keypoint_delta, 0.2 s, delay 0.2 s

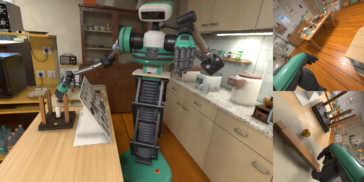R -597 497 1163, -42 91 -6, 15 0 -99, 21, tips 15 22 124, 15 71 126, 7 44 74, -10 40 66, -22 39 59. L 173 99 624, 0 100 0, 23 0 97, 96, tips 15 12 123, 21 -106 124, 4 -106 125, -13 -107 122, -28 -104 102. Base. Camera 1367, 2 32 95, 100 -6 0

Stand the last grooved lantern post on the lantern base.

R500507500499499496498499505t500500500i500500500m500499500r500500499l500500500 L500500500 B500500500
